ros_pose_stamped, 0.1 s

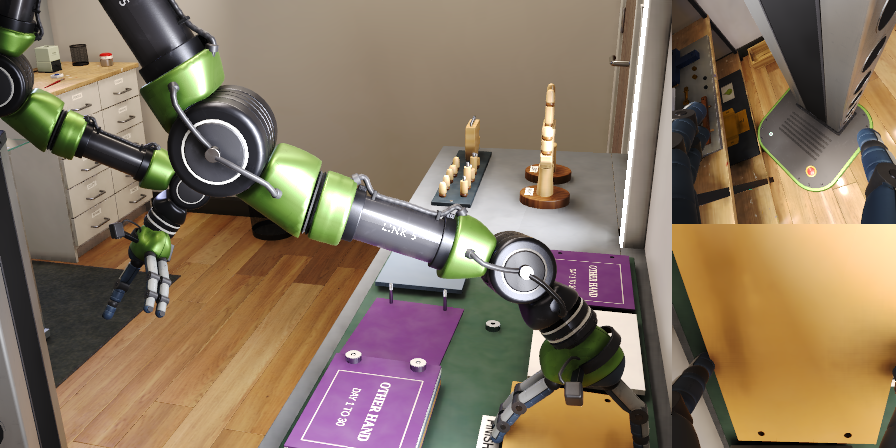R 606 -401 32, 5 -3 -100, -87 49 -6, 126, tips 0 -69 145, 12 94 135, -12 94 135. L 79 134 17, -36 -61 -70, -58 74 -35, 126, tips 0 75 145, 12 -74 147, -12 -74 147. Base. Camera 188 -1068 612, 19 91 -37, 98 -22 -4
right_pose: {position: {x: 0.6059, y: -0.4014, z: 0.0322}, orientation: {x: -0.503, y: 0.864, z: -0.024, w: 0.015}}
right_gripper: {position: 0.1261}
right_thumb: {thumb_x: 0.0000, thumb_y: -0.0690, thumb_z: 0.1445}
right_index: {index_x: 0.0115, index_y: 0.0937, index_z: 0.1346}
right_middle: {middle_x: -0.0115, middle_y: 0.0937, middle_z: 0.1346}
left_pose: {position: {x: 0.0792, y: 0.1338, z: 0.0168}, orientation: {x: 0.240, y: -0.890, z: 0.271, w: 0.276}}
left_gripper: {position: 0.1261}
left_thumb: {thumb_x: 0.0000, thumb_y: 0.0752, thumb_z: 0.1454}
left_index: {index_x: 0.0115, index_y: -0.0741, index_z: 0.1465}
left_middle: {middle_x: -0.0115, middle_y: -0.0741, middle_z: 0.1465}
base: {forward: 0.0000, left: 0.0000, turn_left: 0.000}

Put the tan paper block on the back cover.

right_pose: {position: {x: 0.6060, y: -0.4012, z: 0.0402}, orientation: {x: -0.503, y: 0.864, z: -0.021, w: 0.013}}
right_thumb: {thumb_x: 0.0000, thumb_y: -0.0534, thumb_z: 0.1479}
right_index: {index_x: 0.0115, index_y: 0.0859, index_z: 0.1391}
right_middle: {middle_x: -0.0115, middle_y: 0.0859, middle_z: 0.1391}
left_pose: {position: {x: 0.0793, y: 0.1337, z: 0.0168}, orientation: {x: 0.240, y: -0.890, z: 0.271, w: 0.276}}
base: {forward: 0.0000, left: 0.0001, turn_left: 0.000}
